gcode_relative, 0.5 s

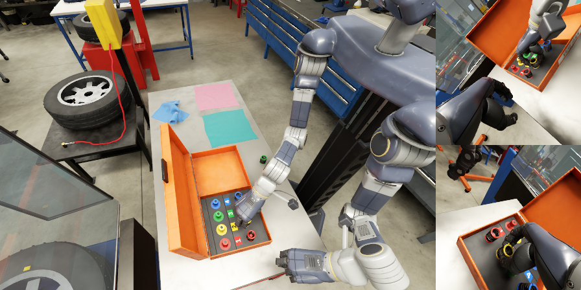R 446 182 68, 2 0 -100, 90 43 2, 21, tips 16 27 124, 24 62 126, 6 64 125, -10 43 56, -22 42 51. L 376 358 144, 0 0 -100, -90 43 0, 33, tips 15 -23 125, 23 -71 126, 7 -71 125, -10 -40 66, -22 -39 60. Base. Camera 609 397 817, -16 -61 -77, -97 26 -1

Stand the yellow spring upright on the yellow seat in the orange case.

T1 G91 G1 X0.7 Y-0.2 Z-7.2 A0.0 B0.0 C0.0 S6.4
T1 M100 (thumb) -1.1 0.1 0.0
T2 G91 G1 X0.0 Y0.0 Z0.0 A0.0 B0.0 C0.0 S32.9
